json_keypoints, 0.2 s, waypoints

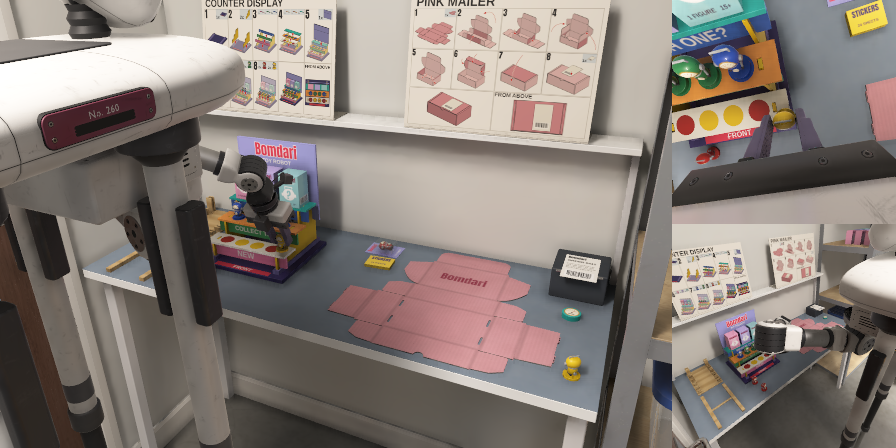R 682 78 116, 43 1 -91, 2 -100 0, 32. Base. Camera -387 -659 737, 80 43 -41, 46 -89 -4
{"arm": {"points": [631.4, 77.1, 224.2, 682.0, 104.0, 115.6, 682.9, 51.9, 115.6]}, "base": [0.0, 0.0, 0.000]}

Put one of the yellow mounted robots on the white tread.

{"arm": {"points": [639.6, 125.8, 224.2, 689.9, 152.4, 115.6, 691.3, 102.2, 115.5]}, "base": [-0.2, 0.0, 0.000]}
